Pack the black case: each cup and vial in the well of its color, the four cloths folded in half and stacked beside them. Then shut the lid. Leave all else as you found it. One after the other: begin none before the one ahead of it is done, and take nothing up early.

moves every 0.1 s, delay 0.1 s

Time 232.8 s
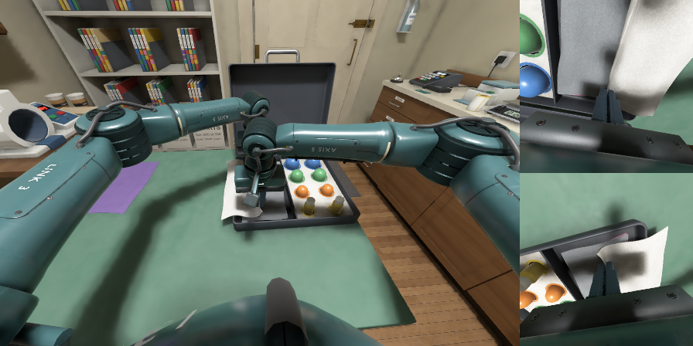C541 R499596329499599514400500493002e573537304 L496596374499599514400500493002e440538317 E506540

R514505501 L514505501
R514503501 L514504501
R514502501 L515503501
R515502501 L515502501
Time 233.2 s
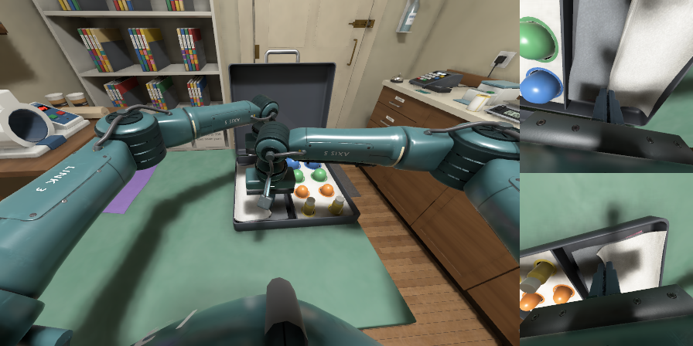C541 R505598330499599514400500493002e579538302 L502598374499599514400500493002e446539317 E506540

R514502501 L515501501
R513501501 L514501501
R511501500 L512501500
R509501500 L509501500
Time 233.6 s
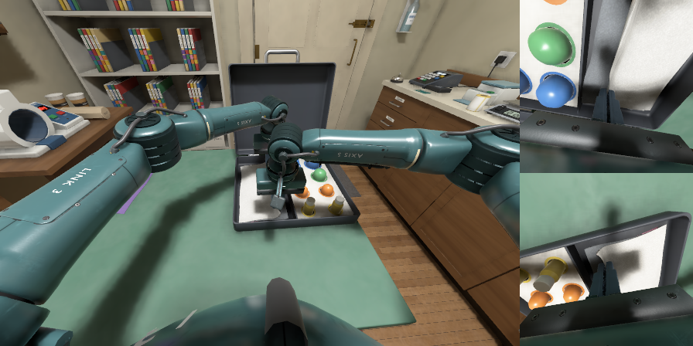C541 R511599330499599514400500493002e583538300 L508599375499599514400500493002e453540317 E506540

R506501501 L506501501
R503500501 L503501501
R501500500
hold
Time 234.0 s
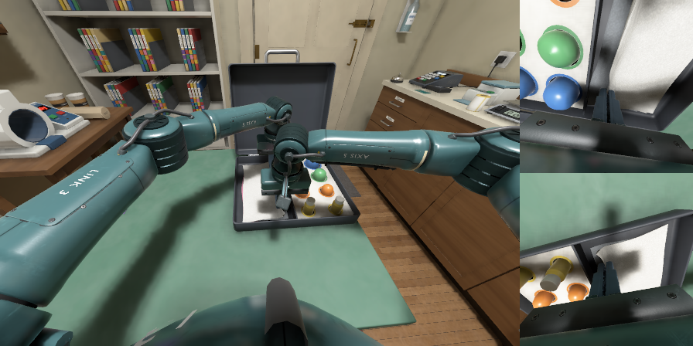C541 R513599330499599514400500493002e585538300 L509599375499599514400500493002e455540316 E506540

hold
R500500500500500500514 L500500500500500500514
hold
hold
hold
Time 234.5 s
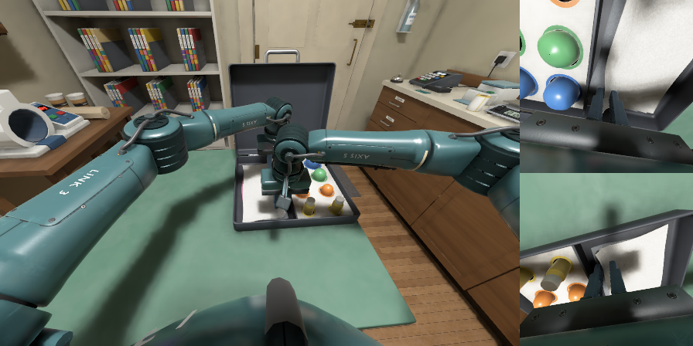C541 R513599330499599514400500493016e585538300 L509599375499599514400500493016e455540316 E506540

R500499500 L500498500
R500495500 L500491500
R500490500 L499482500499500499514
R500485500 L495473500498500499500
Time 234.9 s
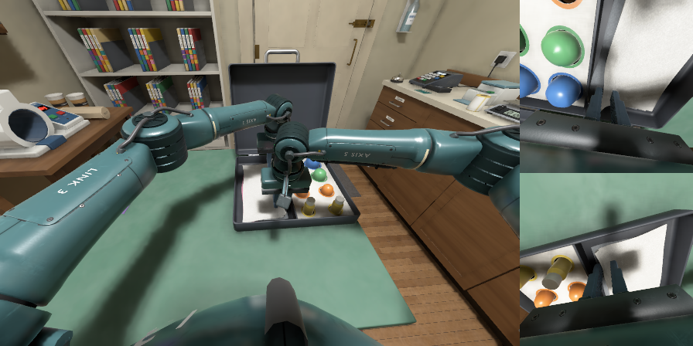C541 R513597330499599514400500493016e585537300 L509595375499599514400500493018e455538316 E506540

R499482500500500500514 L490468500497500500500
R497481500499500500500 L484467499496500500500
R494481499 L477471498495500500500
R491482499498499500500 L470480498
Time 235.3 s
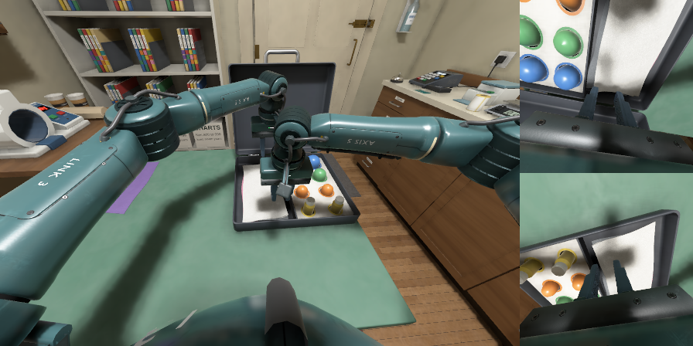C541 R511589330499599513400500493030e584533300 L503582374500600508400500492030e450532317 E506540

R489483499497499500500 L466488498498500500500
R488483500497500500500 L463495497
R487485499497500500500 L462497496
R486487499 L461498497
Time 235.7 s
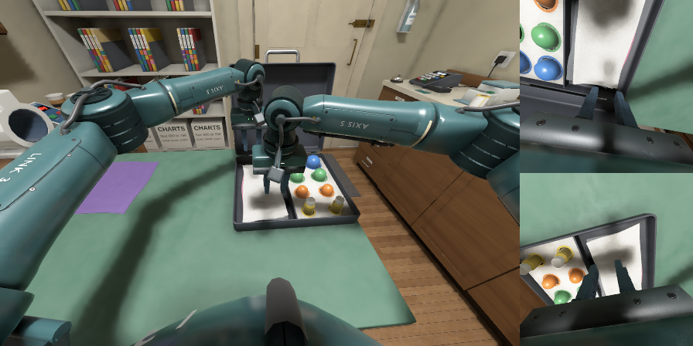C541 R506582330499600509400500492030e579530301 L487578373500600507400500493030e435530316 E506540

R484490500498500500500 L461498497
R482493501 L461498497
R481495500 L461497497
R480495500 L461497497500500500500
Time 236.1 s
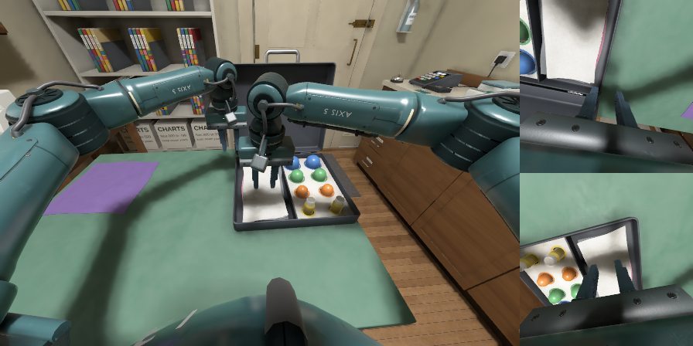C541 R499578330499600507400500492030e571529303 L471577372500600507400500492030e420530314 E506540

R480496501 L461498497
R480497502 L461498497
R481497503 L461498496e472497486
R482497506499501500500 L464499490499501500500
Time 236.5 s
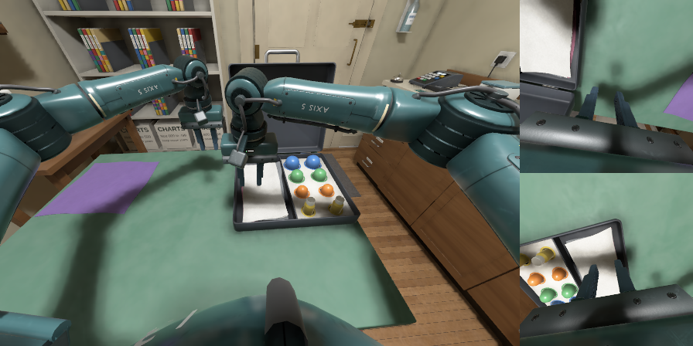C541 R490577331499600507400500493030e563528304 L454576370500600507400501493030e407530309 E506540

R483498509499502500500 L467500484499502500500
R485499512499502500500 L470502479498502500500
R486500513499502500500 L472503474498503501500
R486500514498502500500 L474503471497503501500
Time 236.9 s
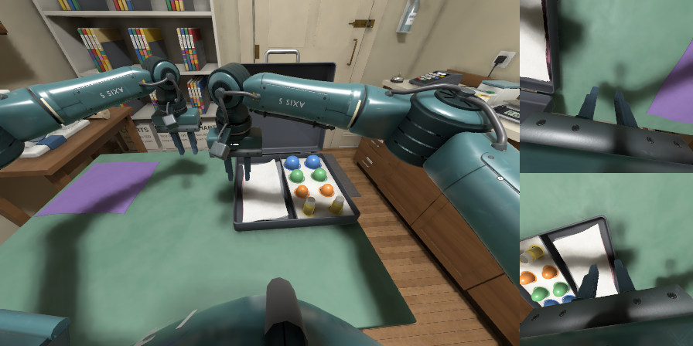C541 R484576335500600505400500495030e554528305 L441577361500600505400500496030e394531301 E506540

R486500515498502500500 L474502471497503500500
R485500515498502500500 L476502474497503500500
R486501514499503500500 L479503477498503500500
R487501513499503500500 L484502482498502500500
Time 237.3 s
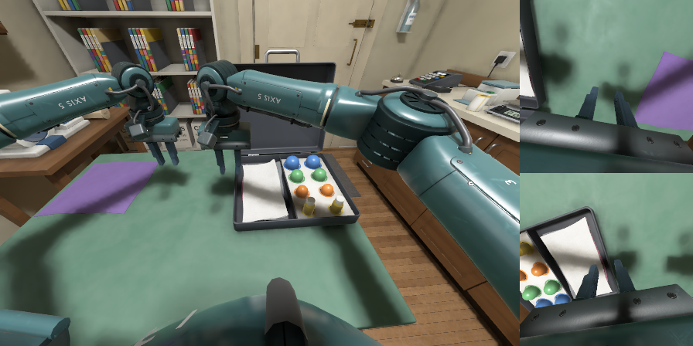C541 R478576341500600502400500499030e543528304 L430578350500600501400500501030e384532291 E506540

R489500511 L488502487
R491500509499501500500 L494501494
R494500507 L498500498
R497500504 L500500500
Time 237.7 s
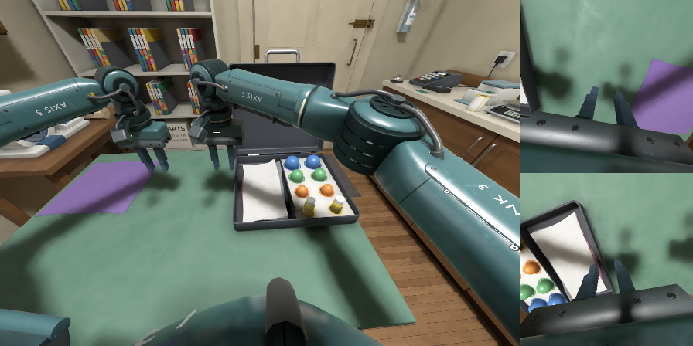C541 R474576345500600500400500501030e535529302 L427579347500600500400500501030e381533288 E506540

hold
hold
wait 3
R499499500
hold
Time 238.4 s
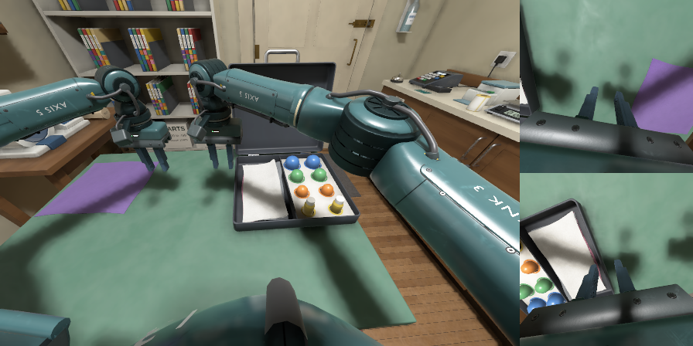C541 R473576346500600500400500501030e534529302 L427579347500600500400500501030e381533288 E506540

hold
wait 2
B500502501
B499506501
B498511502
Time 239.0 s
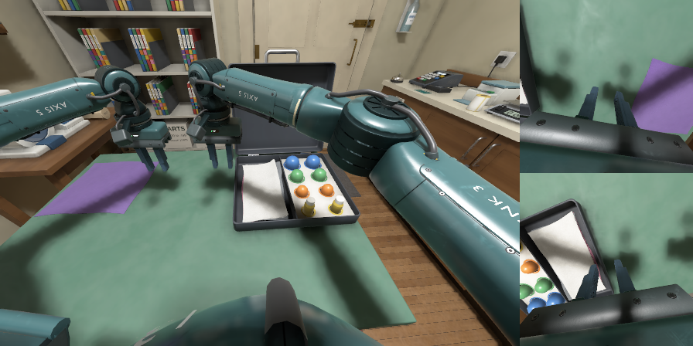C541 R473576346500600500400500501030e533529302 L427579347500600500400500501030e381533288 E506540

B497516503
B497520504
B497523505
B496526506
